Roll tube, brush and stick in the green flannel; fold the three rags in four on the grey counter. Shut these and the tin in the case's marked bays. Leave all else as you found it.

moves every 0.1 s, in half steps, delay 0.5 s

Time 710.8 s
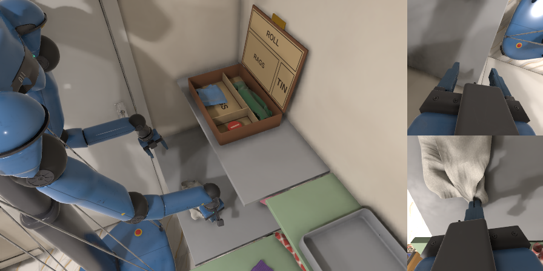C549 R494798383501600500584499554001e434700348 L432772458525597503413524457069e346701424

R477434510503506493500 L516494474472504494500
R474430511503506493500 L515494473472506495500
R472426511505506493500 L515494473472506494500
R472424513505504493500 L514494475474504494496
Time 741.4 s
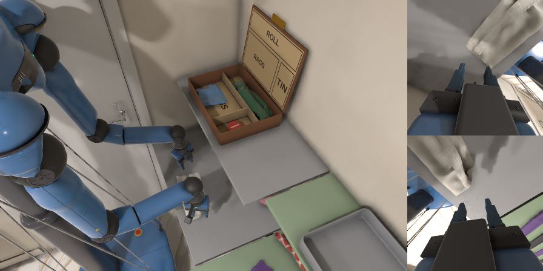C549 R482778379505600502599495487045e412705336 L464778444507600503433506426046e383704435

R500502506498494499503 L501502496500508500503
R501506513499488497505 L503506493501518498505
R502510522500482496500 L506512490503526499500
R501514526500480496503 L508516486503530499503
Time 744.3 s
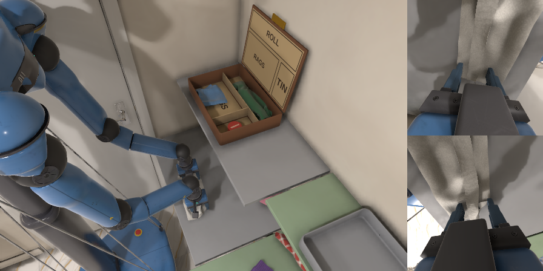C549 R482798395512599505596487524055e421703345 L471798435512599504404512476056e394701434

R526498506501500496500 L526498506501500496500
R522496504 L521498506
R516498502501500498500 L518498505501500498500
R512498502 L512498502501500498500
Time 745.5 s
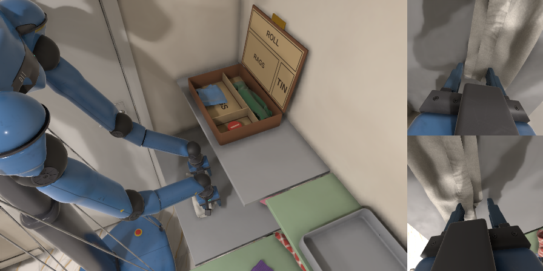C549 R495797398516599506596483524055e430700351 L485797438516599506405517476056e408696435

R500500500
hold
L500500500
hold
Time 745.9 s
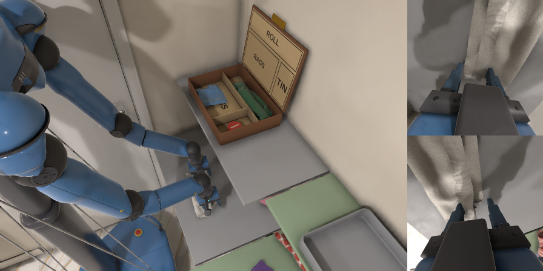C549 R495797398516599506596483524055e430700351 L485797438516598506405517476056e408696435

L500502500
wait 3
R506500502501500498500
R514500503 L500502500
R522498504501500498500
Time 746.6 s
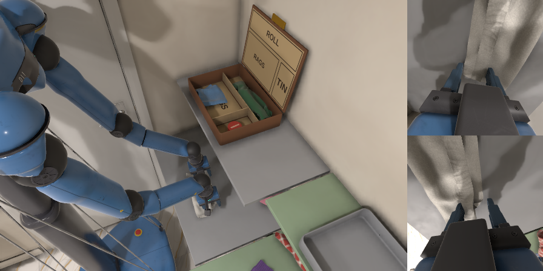C549 R495797398516599506596483524055e430700351 L485797438516599506405517476056e408696435

R528498506499500497500
R531498508500500496500
R529498507501500496500
R526498506501500496500
R523498507501500496500
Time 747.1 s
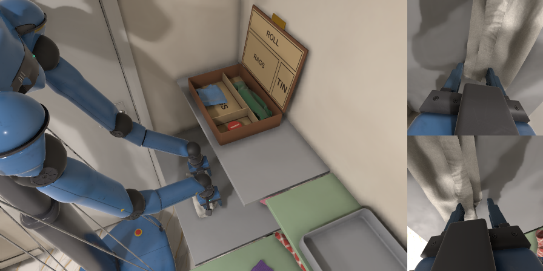C549 R497797398517598507595482524055e431700352 L485798438516599506405517476056e408696435

R518498505501500496500
R512498502
hold
R502498501
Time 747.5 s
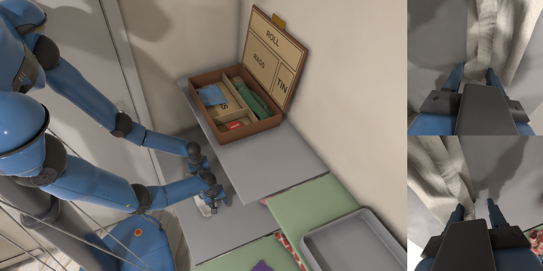C549 R503797400519598507595480524055e436698355 L485798438516599506405517476056e408696435

hold
hold
hold
hold
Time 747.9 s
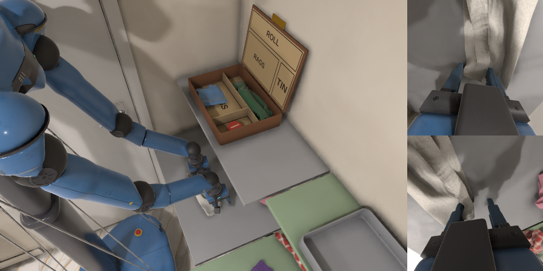C549 R507797400521597508594477524055e439696356 L485798438516599506405517476056e408696435

R497486497 L497486501501498498500
R494472493502502501500 L492468503501496498500
R490464487502508501500 L487458506498488499500
R486460480501514503500 L483456506498480499500
R484462475502520505500 L477460508496472499500
R485466473504524506497 L474464511494468500497
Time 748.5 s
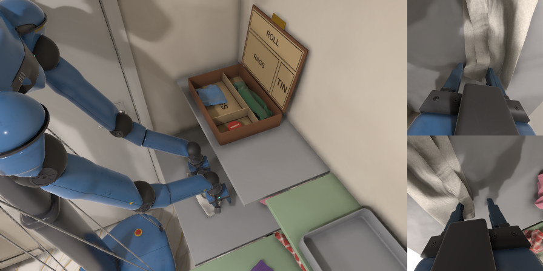C549 R507796400521597508594477524055e439696357 L485797438516599506405517475056e408696435

R484470468504526506500 L473468513494466500500
R484472464502526505500 L471472514496466500500
R482474459502526505500 L468476516496468500500
R481478456504526506500 L466480517494468500500
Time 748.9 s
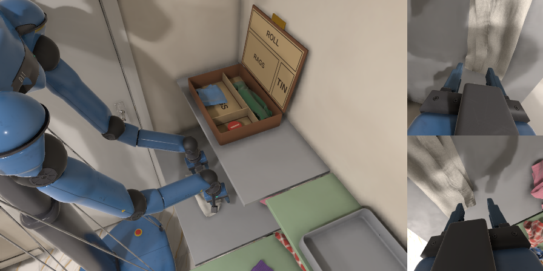C549 R504788397520598507596479516055e433700351 L482788440516598507408518465056e399700435

R480486458502524505500 L465486519494470500500
R483490461502522505500 L467492517496474500500
R489494468501516503500 L475496514497480501500
R492498477501510503497 L484498509497486501497
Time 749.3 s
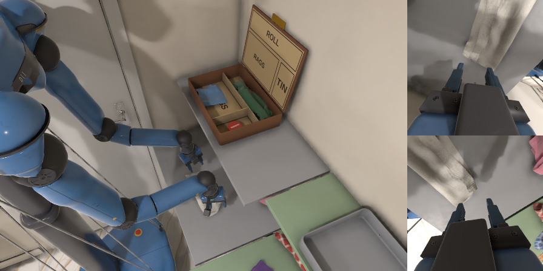C549 R501781390518598506598483496052e426702345 L475781443515599507420516441053e390702435

R495500490 L492500503
R500502496500502500500
hold
R500500500
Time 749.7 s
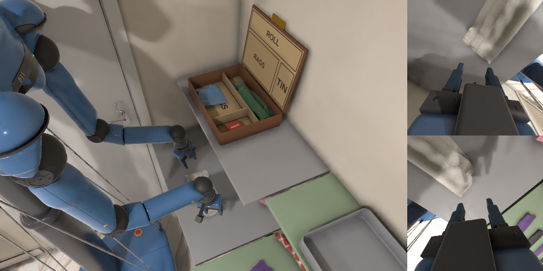C549 R497778381515599506597487479052e419704340 L468779447514599505435513425053e383704436

hold
hold
hold
hold
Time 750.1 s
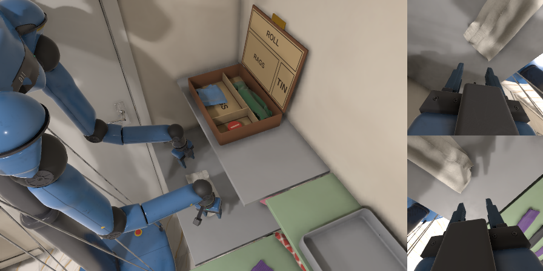C549 R496778378515599506596487475049e418704339 L467779447513599505438512422050e381704436

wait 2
R500498496 L501500498498492499500
R495496492500502500500 L502502494497482501500
R491494486500504500500 L505504493495474502500
R490494481501506498500 L505508491493468502500
R488494480 L506510490493464502500
R488494480502504501500 L507510488493464502497
R489494479502506501500 L507512488492466503500
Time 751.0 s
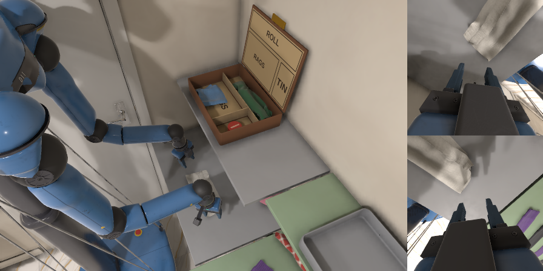C549 R496778378515599506596487475049e418704339 L467779447513599505440512421050e381704436

R489494479501506498497 L506514490492466503500
R489496479501504498500 L508514490493464502500
R488496476500504500500 L506514490495464502500
R488496476503506499500 L506516490494466504500
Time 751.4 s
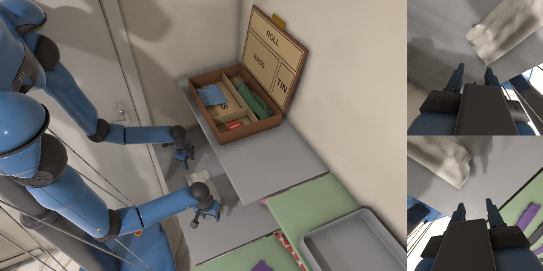C549 R494777374516599506595487472049e414705337 L468780445511599503460507409050e384704436

R488496476503508499500 L506518490494466504500
R489496474501508498500 L505522491496464505500
R487496473501506498500 L505524491495464507500
R489496474503506497500 L505524491494470504500
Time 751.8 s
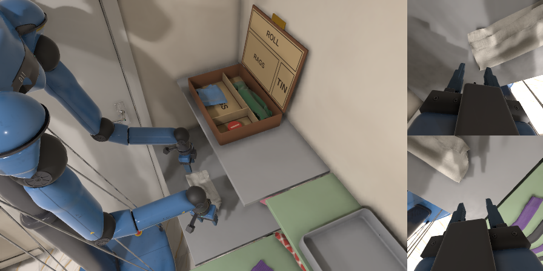C549 R491776370516598506594487468049e409705334 L469784443508600500486502401047e388703436

R490498477503506499500 L505520491497474503500
R494498483501504498500 L502516494497480503500
R496498488 L501510496497486503500
hold
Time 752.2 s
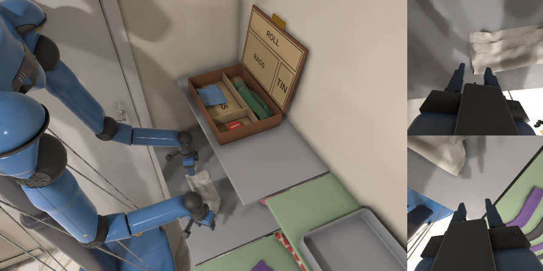C549 R489775364517598507592486463046e404705333 L471788441505600498513498401047e393702436

R498500499 L502500501500498500500
L500500500
hold
hold
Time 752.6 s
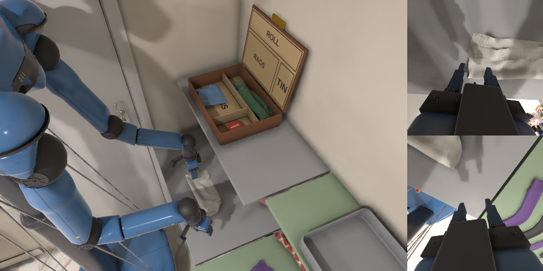C549 R487774359519598508590485459046e400704331 L472792439502600496533495406047e398700436

L502506501
L503514503
L503516503
L501516503500500500497
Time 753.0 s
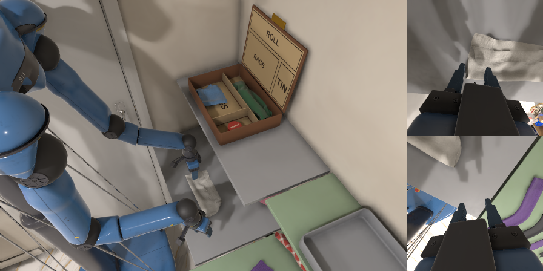C549 R486775358519598507590485459046e399704331 L472793439502600495536495407047e399700436

L501516503
L503514503
L501508503
hold
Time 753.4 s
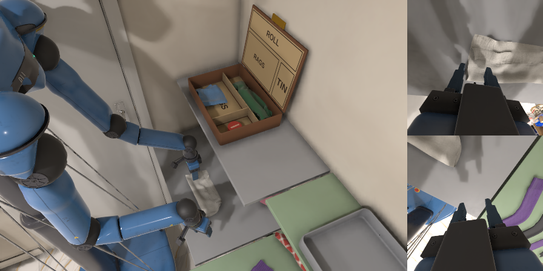C549 R486774358519598507590485459046e399704331 L472795439502600495536495407047e401699437

L500500500
hold
hold
hold
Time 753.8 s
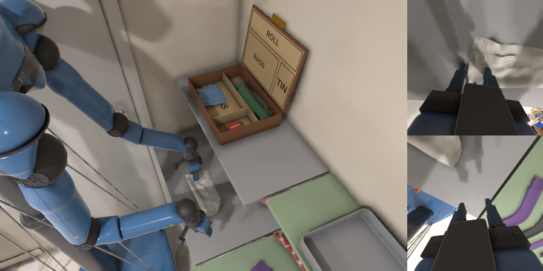C549 R486775359519598507590485459046e399704331 L473799440502600495536495407044e404698437

hold
L500502500
hold
hold
L500502500
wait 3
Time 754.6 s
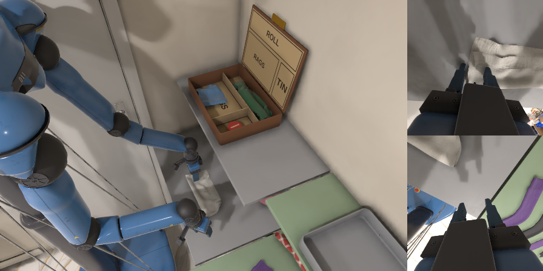C549 R486775359519598507590485459046e399704331 L473799440502600495536495407044e404698437

L500504500
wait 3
L501502498498502499494
L501502496
L502502494498500499489
L504502491
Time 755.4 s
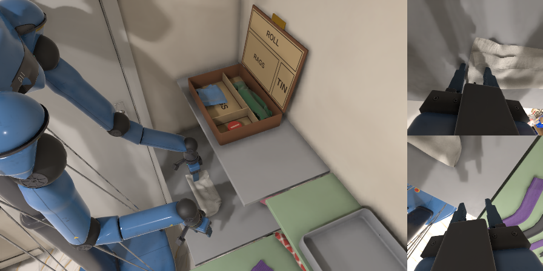C549 R486774358519598508590485459046e399704331 L473799440502600496536495407044e405697437

L504502489500500500484
L504502491
L503502493498500499492
L503504493
L500504494500500500495
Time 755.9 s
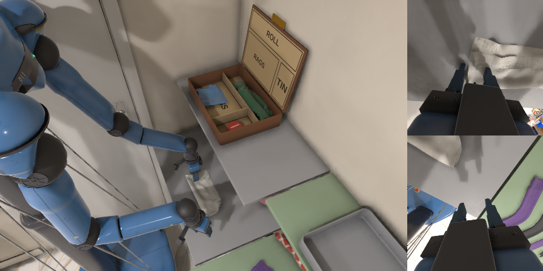C549 R486774359519598507590485459046e399704331 L473799440502600496536495407044e405697437

L501504492
L501504492500500500493
L502504490500500500493
L501504492500500500495
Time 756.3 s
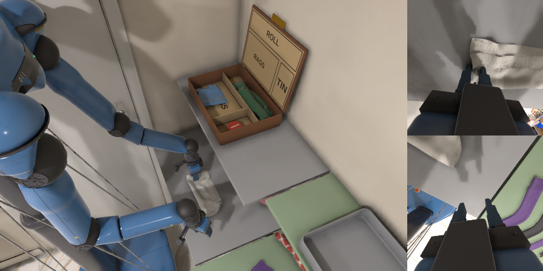C549 R486774358519598507590485459046e399704331 L474799438502600496536495407020e406697436

hold
hold
hold
L498486499
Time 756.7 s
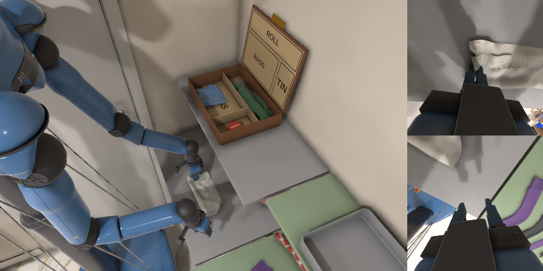C549 R486774358519598507590485459046e399704331 L474799436502600495536495407005e406697436

L494468498501500503500
L490450498
L488438498502500501500
L483434500504500501500
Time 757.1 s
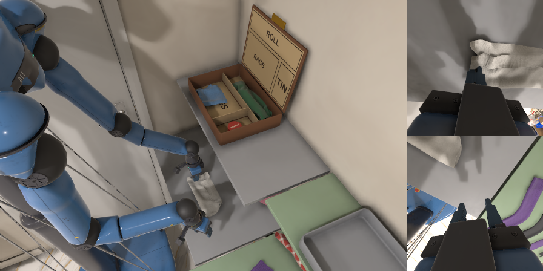C549 R486774358519598507590485459046e399704331 L475799435502600495536495407004e407697436

L478432500
L475434503502500501500
L472436506504500501500
L469438507504500501500
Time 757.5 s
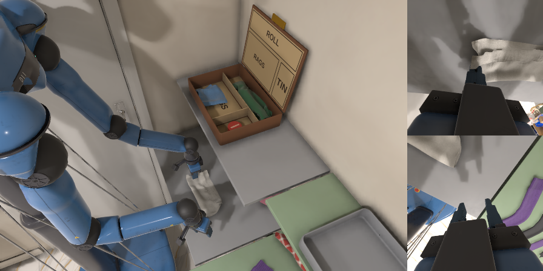C549 R486775358519598507590485459046e399704331 L474791435502600496536496407004e401699435

L467438508
L464440510502500501500
L461442511
L460444515
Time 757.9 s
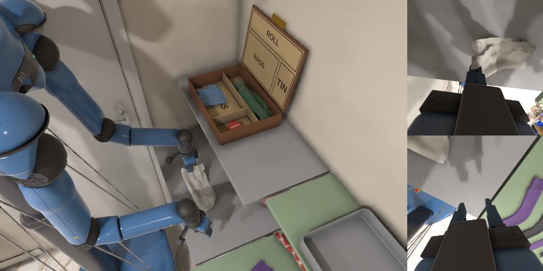C549 R486774358519598507590485459046e399704331 L469776435501600498536498407004e391702435

L457446518
L456450519
L455452523
L454456525
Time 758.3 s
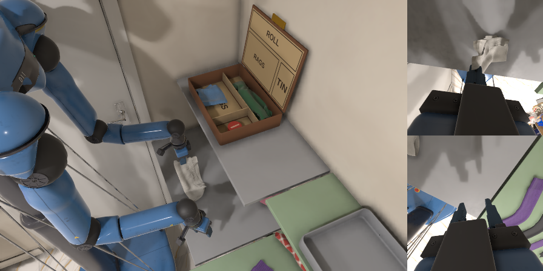C549 R486775359519598507590485459046e399704331 L461763437501600500536500407004e382704435

L453462527
L455470528
L459476527499500504500
L470482523
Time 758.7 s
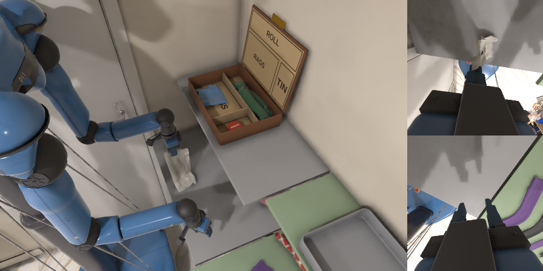C549 R486775359519598507590485459046e399704331 L452751441501600500536500407004e373705435

L481490516
L490496509
hold
hold
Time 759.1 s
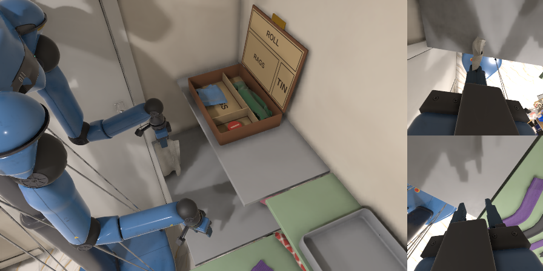C549 R486774359519598507590485459046e399704331 L442743447501600500536499407004e366705434

hold
hold
hold
hold
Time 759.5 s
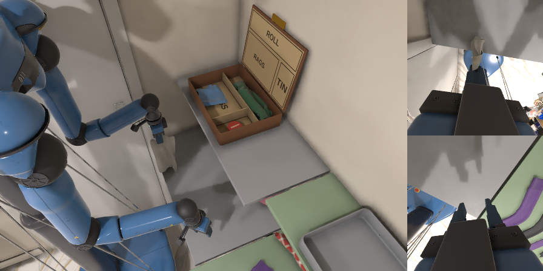C549 R486775359519598507590485459046e399704331 L438741450500600499536499407004e363705433

hold
hold
L509498514503500499500
L520496527503500497500
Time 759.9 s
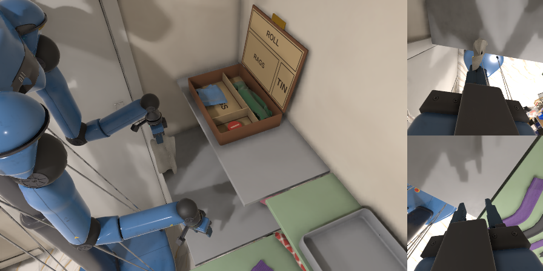C549 R486775358519598507590485459046e399704331 L438741450500600499536499407004e363705433

L530496538501500496500
L537496542502500494500
L541500537504500495500
L543506527504500495500
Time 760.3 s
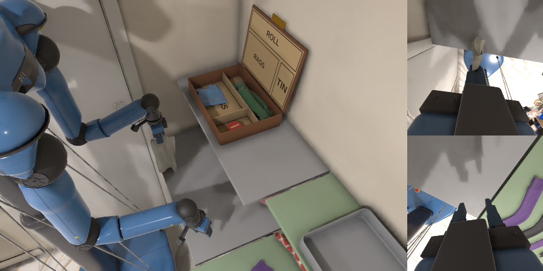C549 R486774358519598507590485459046e399704331 L438741450500600500536500407004e363705433

L538524519502500494500
L531538510
L511540489500500500500
L493538469499500502500
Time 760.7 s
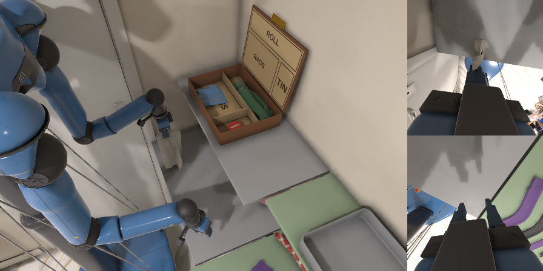C549 R486775359519598507590485459046e399704331 L445741458503600501536500407004e369705435

L482538459499500504500
L482536452499500504500
L482534452499500504500
L483532455
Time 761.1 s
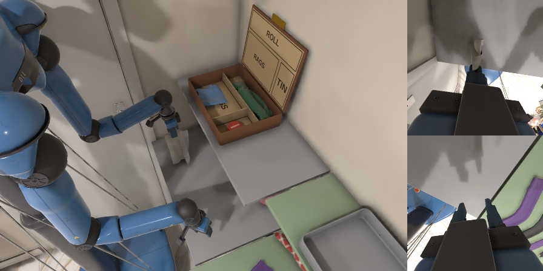C549 R486775359519598507590485459046e399704331 L453747462505600502536500407004e375705436

L486532454499500502500
L486532454499500502500
L488530453497500501500
L490530453497500503500
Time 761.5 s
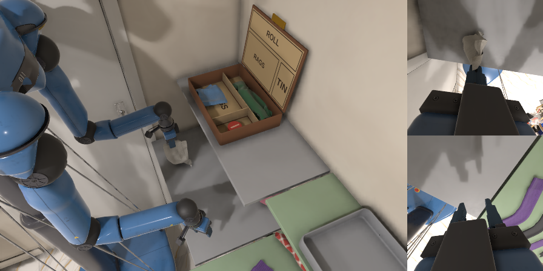C549 R486774358519598507590485459046e399704331 L450755452503600502536501407004e371705435

L495530453
L499532452
L501532453
L503532454
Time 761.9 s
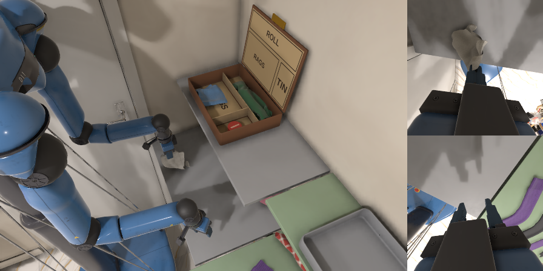C549 R486775359519598507590485459046e399704331 L446762442501600501536501407004e367705434

L504532452
L504530450
L508528452
L512526453
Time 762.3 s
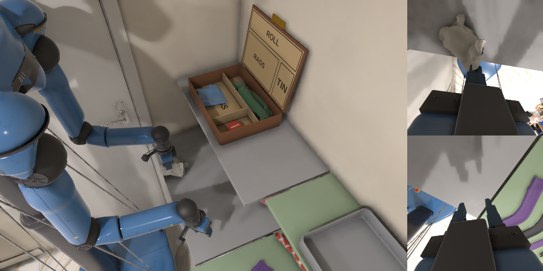C549 R486774359519598507590485459046e399704331 L446770431500600501536501407004e366705434

L514524452
L517522451
L517520451
L517518451
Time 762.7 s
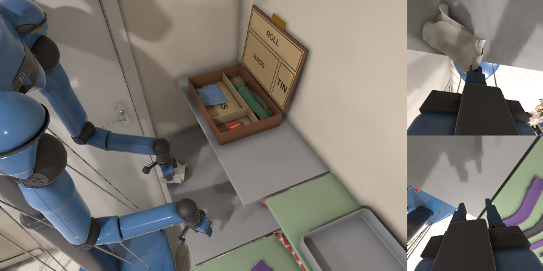C549 R486774359519598507590485459046e399704331 L446777421500600501536501407004e368705434

L516516455
L513512460
L512508468
L508504479
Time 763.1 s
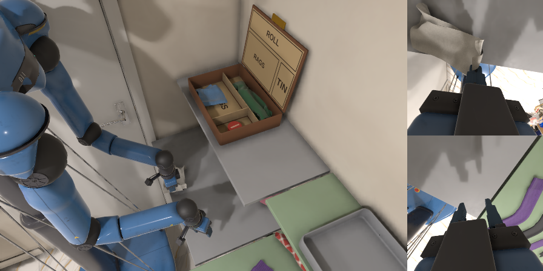C549 R486775359519598507590485459046e399704331 L450782410500600501536501407004e375705433

L504502491
hold
hold
L500498500
